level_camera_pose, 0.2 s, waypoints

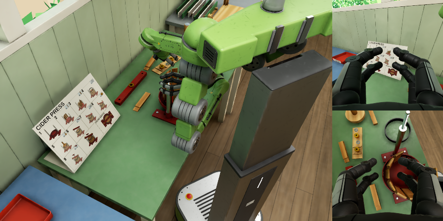R 20 949 1260, 39 81 44, 74 0 -67, 43, tips 18 -29 146, 18 30 146, -18 30 147, -18 -29 146. L -13 862 967, -100 -1 5, 5 0 100, 21, tips 18 18 147, 18 -18 146, -18 -19 146, -18 18 146. Base. Camera 1228, 0 73 68, 100 0 0
R505737565539581544574500433043t500500500i500500500m500500500r500500500 L497715492400499505505500600021t500500500i500500500m500500500r500500500 B500500500

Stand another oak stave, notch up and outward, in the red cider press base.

B503498501
